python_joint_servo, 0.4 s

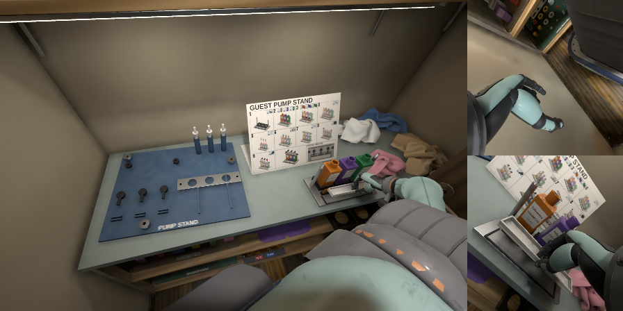R joints -31 26 53 97 87 -72 -19, 150 -635 895, 11 -3 -99, 95 -29 11, 0, tips 13 33 105, 20 44 105, 5 44 105. L joints -38 8 -4 86 10 -45 1, 23 326 612, -48 23 -85, -86 5 50, 39, tips 13 -4 104, 12 -75 105, 6 -36 62. Torso joints 352. Base. Head -31 46. Camera 73 -43 1483, 57 -36 -74, -52 -85 2
right.servo_j([-0.535, 0.446, 0.929, 1.700, 1.511, -1.249, -0.323])
right.gripper.move(0.000)
right.move_thumb(0.013, 0.033, 0.105)
right.move_index(0.020, 0.044, 0.105)
right.move_middle(0.005, 0.044, 0.105)
left.servo_j([-0.664, 0.135, -0.062, 1.497, 0.173, -0.782, 0.018])
left.gripper.move(0.039)
left.move_thumb(0.013, -0.004, 0.104)
left.move_index(0.012, -0.075, 0.105)
left.move_middle(0.006, -0.036, 0.062)
torso.move(0.352)
base.move(0.000, 0.000, 0.000)
head.move(-0.548, 0.803)

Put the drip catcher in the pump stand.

right.servo_j([-0.511, 0.423, 0.913, 1.657, 1.482, -1.213, -0.380])
right.move_thumb(0.013, 0.041, 0.101)
right.move_index(0.019, 0.040, 0.104)
right.move_middle(0.005, 0.040, 0.103)
left.servo_j([-0.663, 0.135, -0.062, 1.496, 0.173, -0.781, 0.018])
